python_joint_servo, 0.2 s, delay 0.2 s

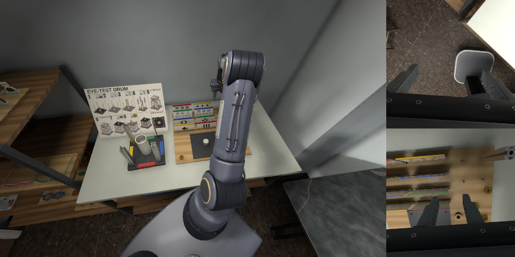R joints 31 29 -21 71 -1 59 -15, 420 -607 1046, 11 -7 -99, -55 -83 0, 41. L joints 5 9 -1 90 -20 79 -2, 423 330 1174, 0 0 -100, 0 -100 0, 110. Torso joints 594. Base. Head -42 52. Camera 28 -51 1601, 46 -41 -79, -67 -74 0
right.servo_j([0.538, 0.506, -0.371, 1.246, -0.021, 1.033, -0.257])
right.gripper.move(0.041)
left.servo_j([0.080, 0.165, -0.022, 1.573, -0.350, 1.378, -0.038])
left.gripper.move(0.110)
torso.move(0.594)
base.move(0.000, 0.000, 0.000)
head.move(-0.736, 0.907)

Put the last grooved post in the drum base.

right.servo_j([0.766, 0.718, -0.326, 0.816, 0.087, 1.191, -0.413])
